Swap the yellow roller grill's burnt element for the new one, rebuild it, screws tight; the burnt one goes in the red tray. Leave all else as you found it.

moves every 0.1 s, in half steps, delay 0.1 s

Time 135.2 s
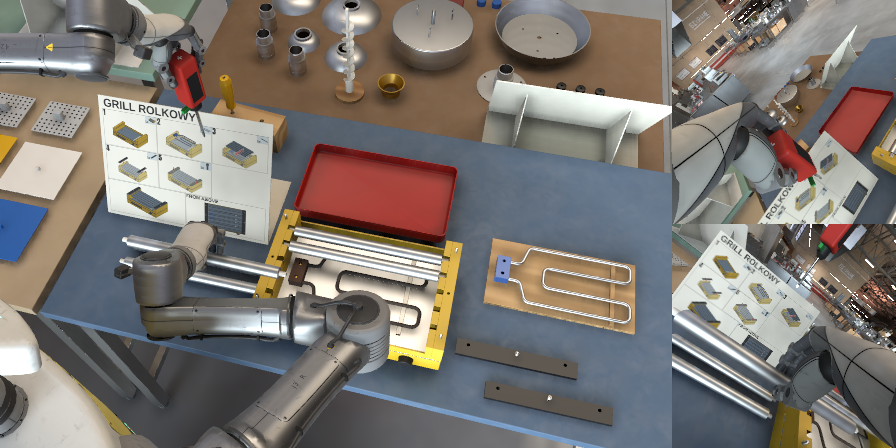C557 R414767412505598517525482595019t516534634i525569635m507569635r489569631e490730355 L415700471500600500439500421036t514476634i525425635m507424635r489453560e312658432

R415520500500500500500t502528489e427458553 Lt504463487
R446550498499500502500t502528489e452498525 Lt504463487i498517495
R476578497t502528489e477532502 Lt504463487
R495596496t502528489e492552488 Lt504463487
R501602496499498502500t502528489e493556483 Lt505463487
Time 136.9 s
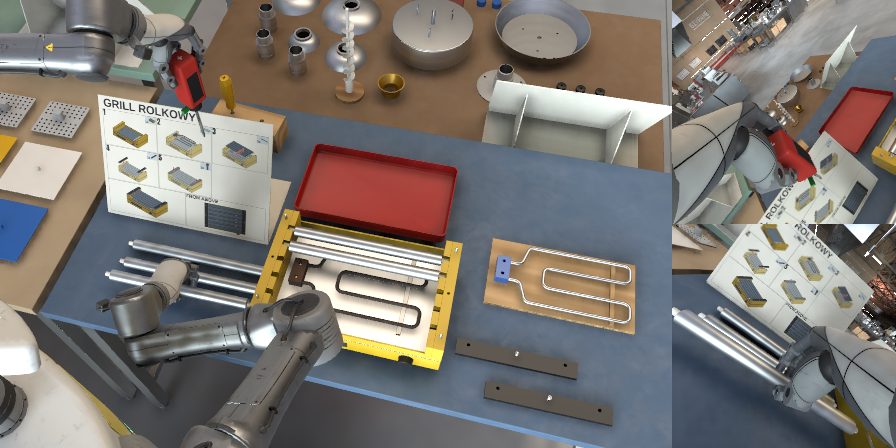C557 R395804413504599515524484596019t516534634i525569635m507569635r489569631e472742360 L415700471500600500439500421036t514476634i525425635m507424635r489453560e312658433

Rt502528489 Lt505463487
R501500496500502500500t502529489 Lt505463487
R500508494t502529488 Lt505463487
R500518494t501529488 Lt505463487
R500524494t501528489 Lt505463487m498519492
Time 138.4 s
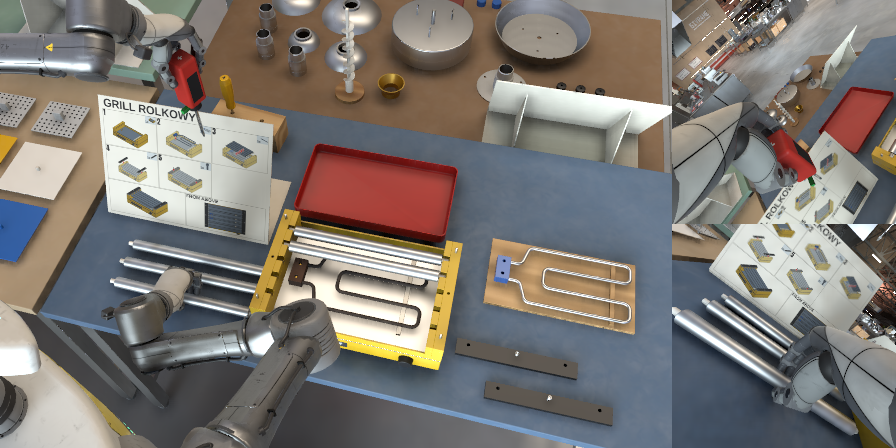C557 R395812412504599515525484596024t515531634i524571635m507571635r489570631e470747359 L415700471500600500439500421036t514476634i526425635m506424635r489453560e312658433

R500494497 Lt505463487
R500488497t500497500i501501500m500501500 Lt504463487
R500484497r500501500 Lt504463487
R500482497 Lt504463487
R503468497 Lt504463487
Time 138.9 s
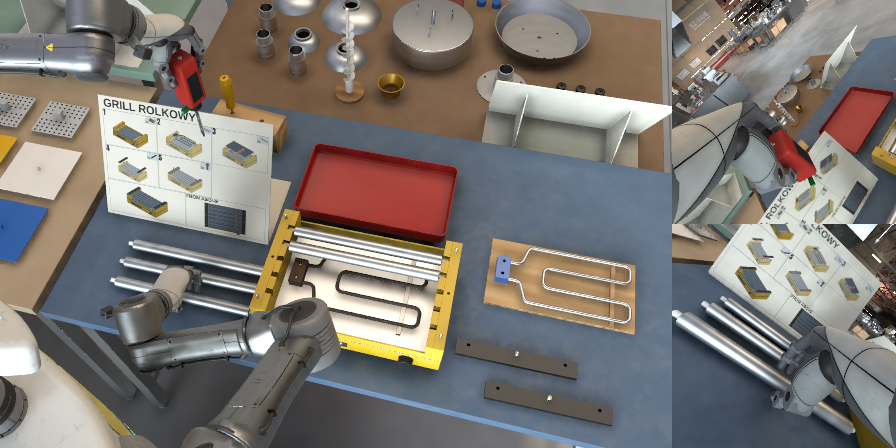C557 R395810412504599515525484596033t515526634i525575635m507576635r489575631e471746359 L415700471500600500439500421036t514476634i526425635m506424635r489453560e312658433

R505450497t500499500e512474508 Lt504463487
R525442498t500500501i500499500e530462505 Lt504463487
R555442500t500505500i500497500m499499500e555460492 Lt504463487
R584442501503500500500t500501500i500499500e578454478 Lt504463487
R605438504m500499500e593444467 Lt504463487
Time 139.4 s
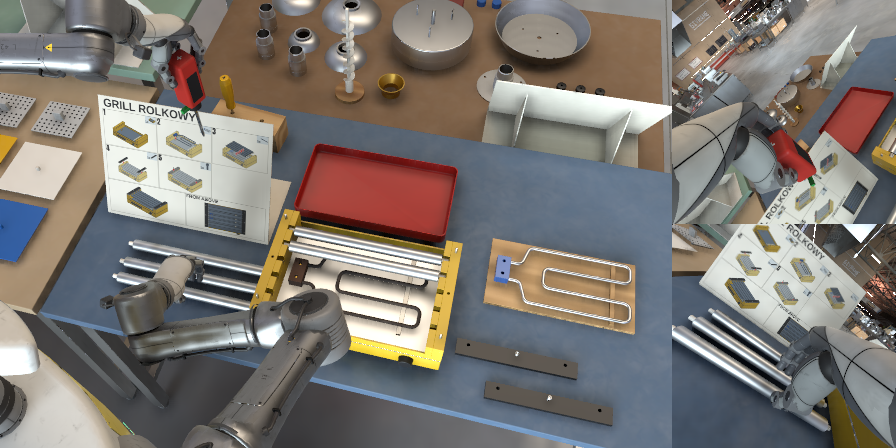C557 R401798412504599515525484595032t515527634i525574635m507575635r489575631e478739359 L415700471500600500439500421036t514476634i526425635m506424635r489453560e312658433

R614438503504500498500t500499500e596440456 Lt504463487
R615438505504500498500e593438448 Lt504464487
R614440503504500498500e589438440 Lt504464487
R614442503504500498500e582442433 Lt504463487
R616458503504500498500e574450427 Lt504463487
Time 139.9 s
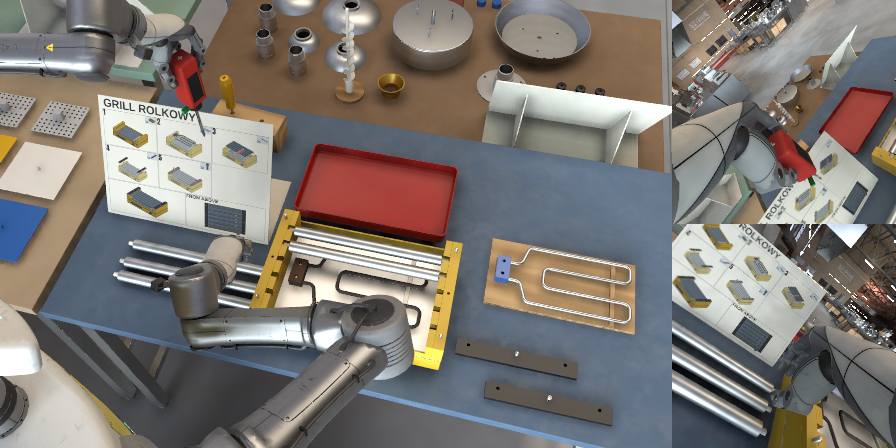C557 R430782415505598519525480595031t515527634i525574635m507574635r489575631e503723347 L415700471500600500439500421036t514476634i526425635m506424635r489453560e312658432

R624480504504500498500e568464419 Lt504463487
R626496504504500498500e561476415 Lt504463487
R629500504506500500500e551478417 Lt504463487
R632500504 Lt504463487m500518493
R632500504504502498500 Lt504463487
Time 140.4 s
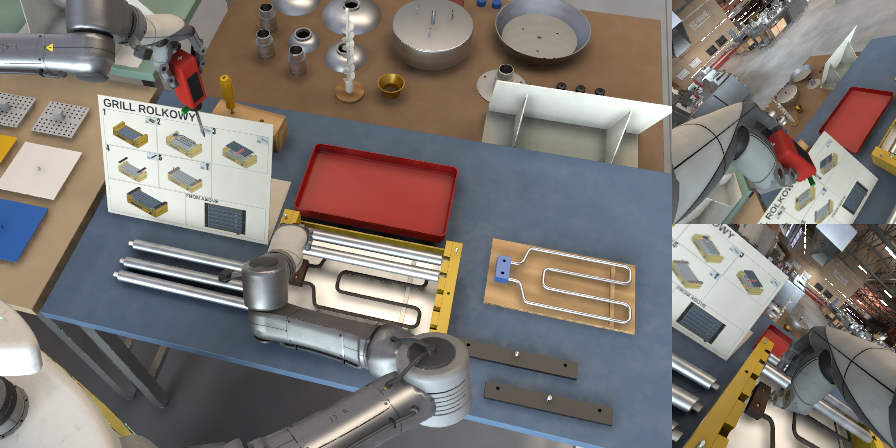C557 R463777417506597523524477594031t515527634i525574635m507574635r489575631e521713325 L415700471500600500439500421036t514476634i526425635m506424635r489453560e311658432

R622498503506500500500 Lt504464487
R611498504506500500500e519492448 Lt504464487
R587500501504500498500e512492465 Lt504464488
R555498500e506498481 Lt504464488
R528498498e502502491 Lt504464487
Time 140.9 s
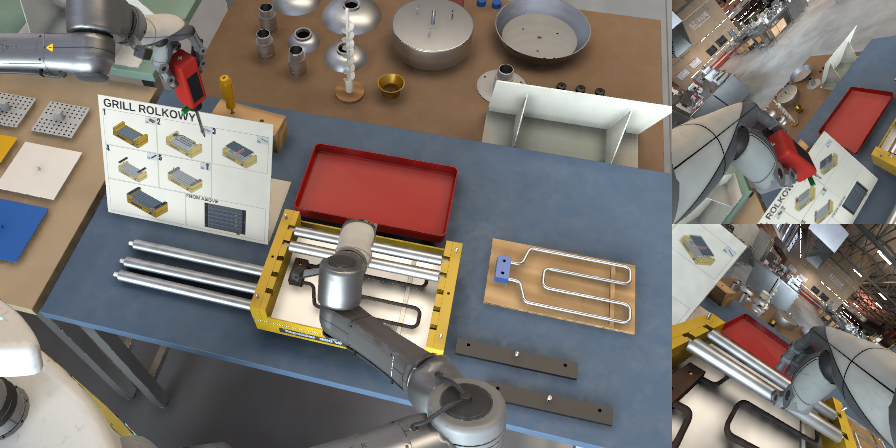C557 R494777419507596526524473593031t515527634i525574635m507574635r489575631e528709308 L415700471500600500439500421036t514476634i526425635m507424635r489453560e311658432

R510498498 Lt504464488
Lt504464488
Lt504464488
Lt504464488
Lt504464488
Lt504464488
Lt504464488
Lt504464488
Lt504464488
R500504497 Lt504464488
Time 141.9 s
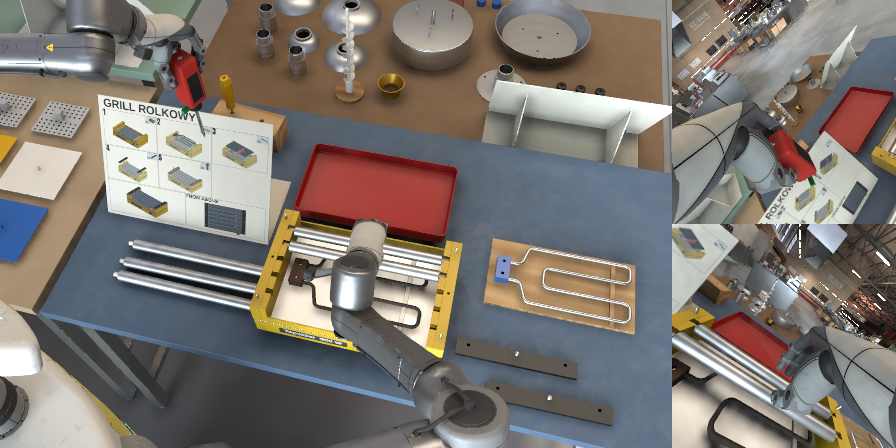C557 R498777419507596526524473593031t515527634i525574635m507574635r489575631e528709307 L415700471500600500439500421036t514476634i526425635m507424635r489453560e311658432

R500514497 Lt504464488
R498528499503502500500 Lt504464488
R497540497e493536508 Lt504464488
R498540496 Lt504464488
R500532497 Lt504464488
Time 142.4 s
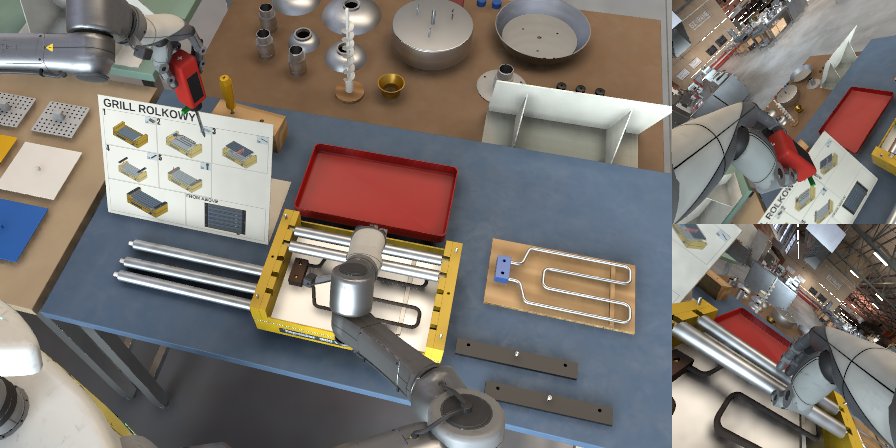C557 R497784419507596527525472593031t515527634i525574635m507574635r489575631e528714307 L415700471500600500439500421036t514476634i526425635m507424635r489453560e311658432

R500520497t500503500i500496500m500497500r500496500 Lt504464488
R498510496t501506500i500495500m500495500r500495500 Lt504464488
R497502497t501504500i500495500r500495500 Lt504464488
R498502499t501504500i500499500m500495500r500495500 Lt504464488
Rt500499500i500498500m500499500r500494500 Lt504464488
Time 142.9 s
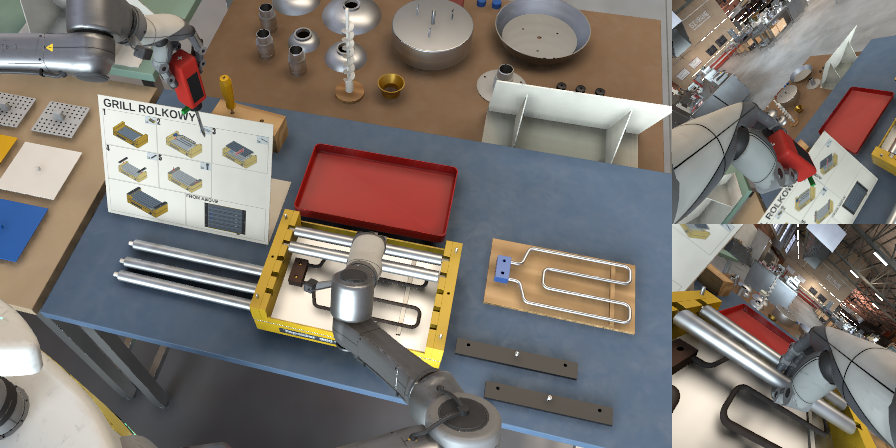C557 R497788419507596527525472593023t515531634i525570636m507570635r489570631e527719307 L415700471500600500439500421036t514476634i526425635m507424635r489453560e311658432

R500502497t501513496i499491497m500497498 Lt504464488
Rt503528490i498484495m499493497r500495498 Lt504464488
Rt504536484i497480492m499490496r500493498 Lt504464488
Rt504535484 Lt504464488
Rt504535485i498479492m500489496 Lt504464488
Rt504534485r500493497 Lt504464488
R500494497t503534485r500492497 Lt504464488
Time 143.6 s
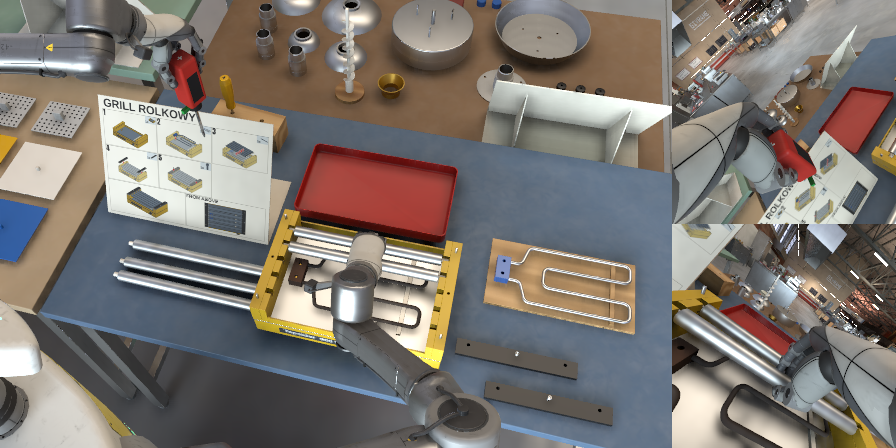C557 R497789419508596527524472593019t516534633i525568635m506569635r489568632e527719307 L415700471500600500439500421036t514476634i526425635m507424635r489453560e311658432

R498484496t503533486i497480493m499490496r500493498 Lt504464488
R498464496t503532486i497481493r500494498 Lt504464488
R498440496t503531487i497482493m500491496 Lt504464488
R487438494t503530488i497483494m500492497e503456508 Lt504464488
R464450493500500500500t502529489r500495498e500466516 Lt504464488
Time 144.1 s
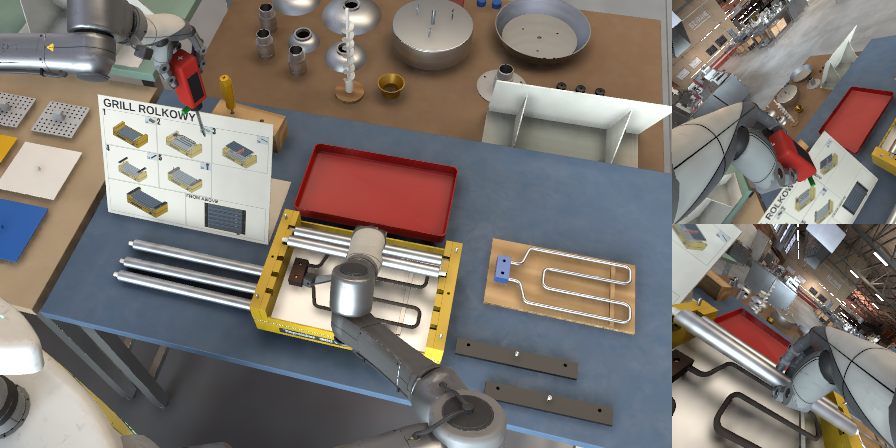C557 R497781419507596527525472593019t516533634i525568635m507569635r489568631e528715306 L415700471500600500439500421036t514476634i526425635m507424635r489453560e311658432

R437468490497500500500t502529489i498484494e494480529 Lt504464488
R412480485496500502500t502528489e490494536 Lt504464488
R397484482t502528489r500496499e485504545 Lt504464488
R391486479496500502500t502528489m500493497e480508554 Lt504464488
R391486479t502528489e475502563 Lt504464488
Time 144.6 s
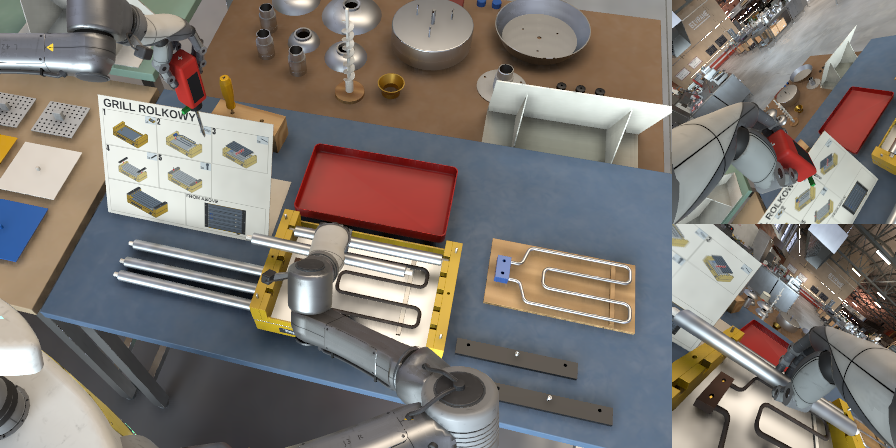C557 R477774415506597525525474593019t516533634i525568635m506568635r489568631e526710313 L415700471500600500439500421036t514476634i526425635m507424635r489453560e311658432

R391486479494500500500t502528489 Lt504464488
R391486479t502528489 Lt504464488
R392488481496498502500t502528489r500495498 Lt504464488
R392488481496498502500t502528489e449512577 Lt504464488
R391488479t502528489e439510582 Lt504464488
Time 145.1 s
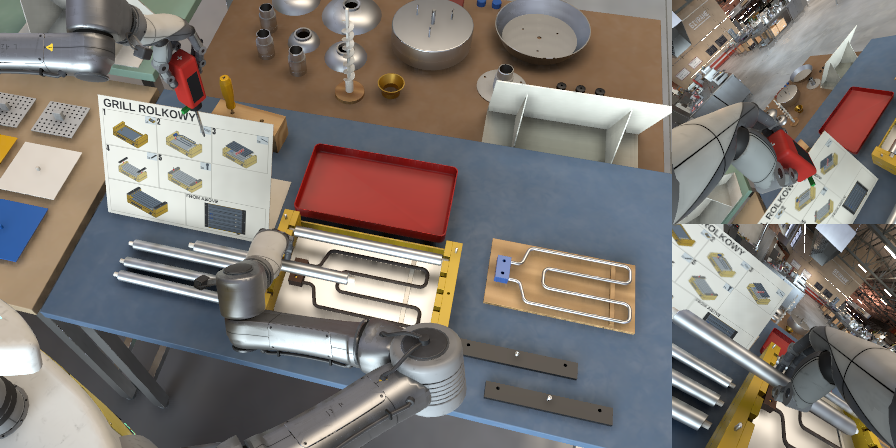C557 R448772410505597522525478594019t516533634i525568635m507568635r489568631e517713331 L415700471500600500439500421036t514476634i526425635m507424635r489453560e311658432

R389492478494500500500t502529489r500496499e435512581 Lt504464488
R391494479t502529489e430516577 Lt504464488
R392494478496500502500t502529489e424520572 Lt504464488
R392496478t502528489e416518570 Lt504464488
R392498478497500500500t502528489 Lt504464488
